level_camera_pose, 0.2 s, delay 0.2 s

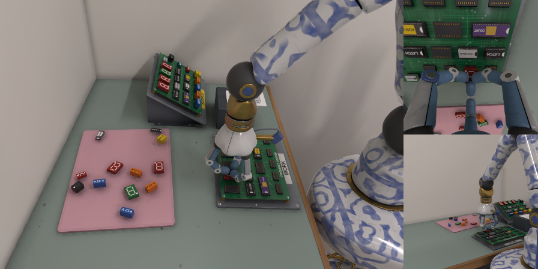R 101 560 548, 0 100 1, -48 1 -88, 7, tips 0 -13 132, 9 6 131, -10 6 131. Base. Camera 594, 4 63 78, 100 -6 0
R525640387500600501452501412007t500500500i500500500m500500500 B500500500

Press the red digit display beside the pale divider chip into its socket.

R525645387500600501452501412011t500499501i502501501m498501501
